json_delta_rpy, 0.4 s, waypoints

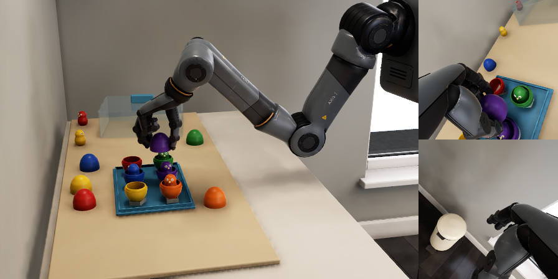R 428 -183 991, 0 0 -100, 100 0 0, 96, tips 17 -13 122, 29 106 123, 6 107 125, -18 107 121. L 199 688 941, 0 1 -100, -69 -72 0, 43, tips 17 -14 124, 26 -75 125, 6 -73 125, -14 -43 56. Base. Camera -968 1015 1386, 88 -34 -34, -36 -93 -1

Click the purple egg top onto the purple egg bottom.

{"right": {"position": {"x": 0.1, "y": 0.1, "z": -0.1}, "thumb": {"thumb_x": 0.0, "thumb_y": 0.1, "thumb_z": 0.0}, "index": {"index_x": 0.0, "index_y": -0.1, "index_z": 0.0}, "ring": {"ring_x": 0.0, "ring_y": -0.1, "ring_z": 0.0}}, "left": {"position": {"x": -27.0, "y": -6.7, "z": -17.7}, "rotation": {"roll": -0.3, "pitch": 0.0, "yaw": -1.2}, "grip": 0.29, "thumb": {"thumb_x": 1.3, "thumb_y": -16.8, "thumb_z": -2.1}, "index": {"index_x": -0.9, "index_y": 9.3, "index_z": -2.1}, "middle": {"middle_x": 0.0, "middle_y": 7.4, "middle_z": -2.1}, "ring": {"ring_x": 0.2, "ring_y": -0.1, "ring_z": 0.0}}}
